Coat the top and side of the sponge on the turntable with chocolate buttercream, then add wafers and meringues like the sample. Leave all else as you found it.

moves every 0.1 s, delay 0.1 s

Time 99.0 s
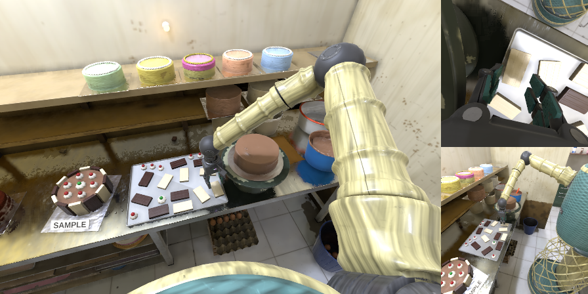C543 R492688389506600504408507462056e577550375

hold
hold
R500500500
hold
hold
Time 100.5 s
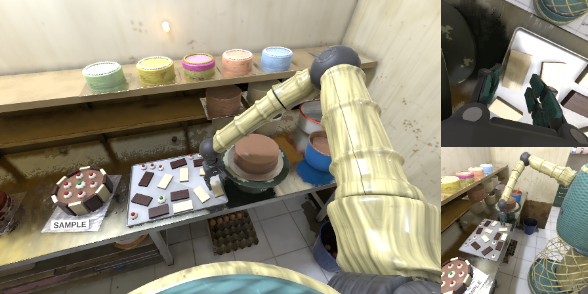C543 R492692389507600504408508463056e575552376

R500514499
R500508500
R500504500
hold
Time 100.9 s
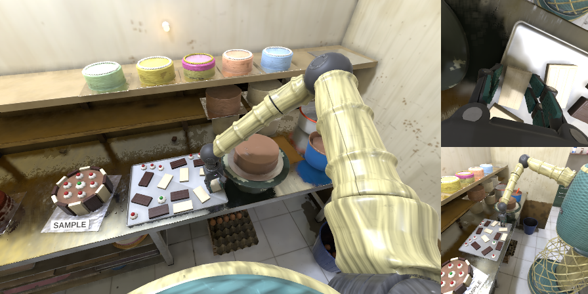C543 R492698389506600504408508463056e573556377

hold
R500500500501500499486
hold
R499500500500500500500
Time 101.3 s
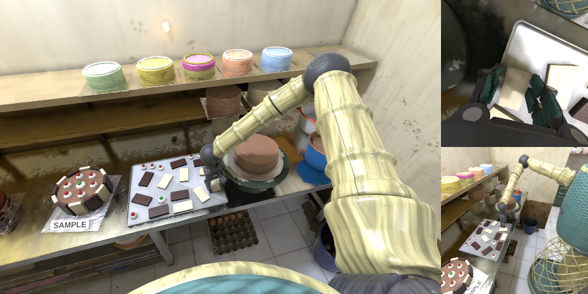C543 R492699389507600505408508463055e572556377

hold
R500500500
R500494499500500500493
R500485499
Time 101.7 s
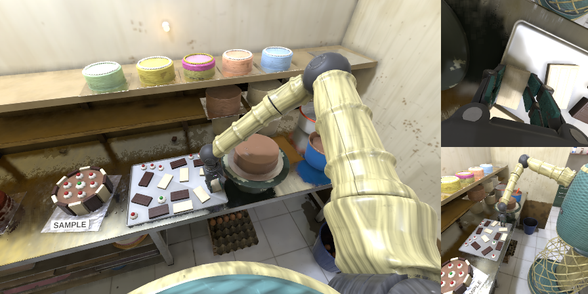C543 R492698389507600505408509463047e572556377

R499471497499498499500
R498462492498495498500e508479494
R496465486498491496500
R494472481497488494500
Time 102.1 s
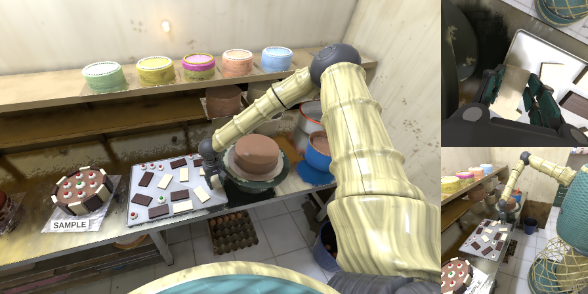C543 R492687388508600504409509459046e575549375

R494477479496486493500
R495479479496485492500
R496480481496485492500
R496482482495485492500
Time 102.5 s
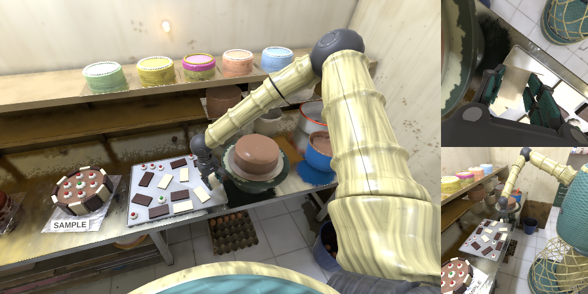C543 R490677379517598503421516441046e571541373

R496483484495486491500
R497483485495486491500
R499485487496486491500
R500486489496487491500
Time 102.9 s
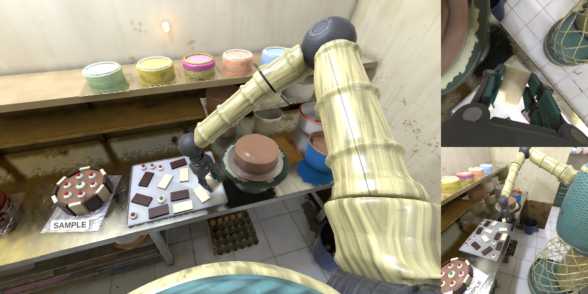C543 R489669372529596502438520424046e563535373

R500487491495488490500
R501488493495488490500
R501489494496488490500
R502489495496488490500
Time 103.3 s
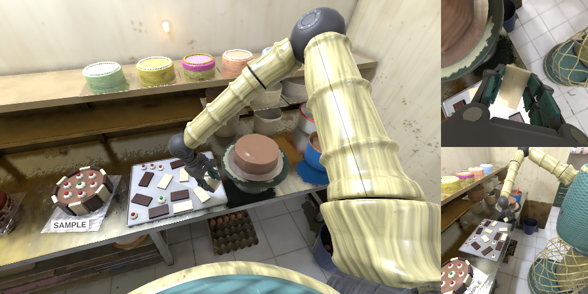C543 R490664368542591502457522413046e554531372

R503490496496488489500
R503492498497489488500
R503493500497489488500
R504493501497489488500
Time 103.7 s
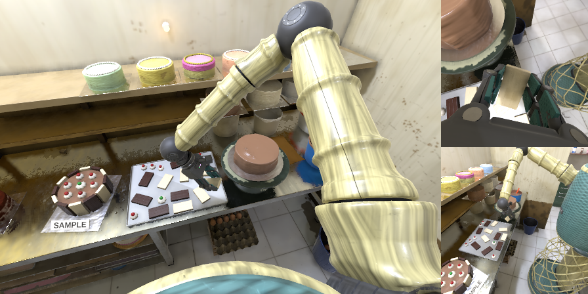C543 R491659366555583507477523405046e545529370

R505493502497490488500
R505494503497490488500
R506496504497490487500
R506497505498490487500
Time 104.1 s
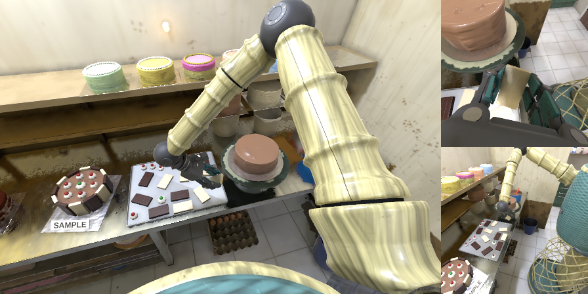C543 R493657367568572513496521402046e535528369

R506497507499490487500
R507497508499490486500
R508498508499490486500
R507499509500490486500
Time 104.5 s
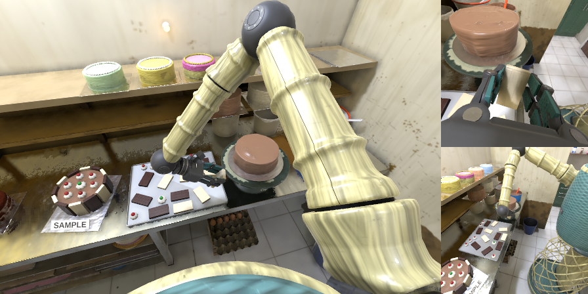C543 R496656370579558522515517403046e525528368

R508500511501491486500
R508501511501491485500
R508501512501490485500e467505491
R508501513501490485500e458502485
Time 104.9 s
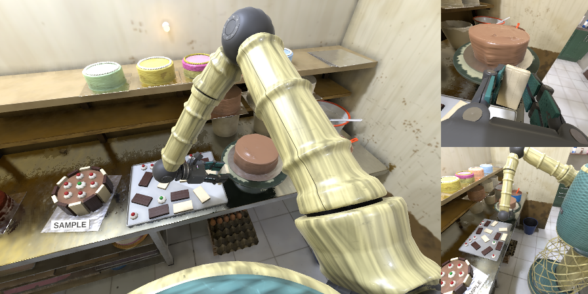C543 R500656375585540534532512406046e513531366

R509501513502490485500e461505486
R508501513503490486500
R509502514503490486500
R509502514503490486500
